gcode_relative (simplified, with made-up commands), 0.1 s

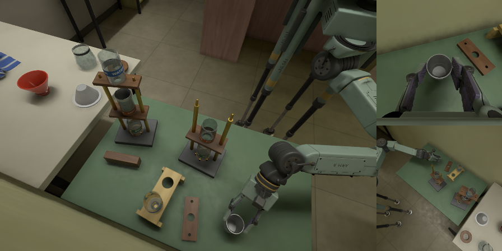R 835 -223 847, 64 -23 -73, -33 -94 0, 53. Base. Camera 948 -372 1476, -53 -14 -84, -30 95 4

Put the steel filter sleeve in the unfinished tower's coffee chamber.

G91 G1 X-0.1 Y0.0 Z6.0 A0.0 B0.0 C0.0 S47.1
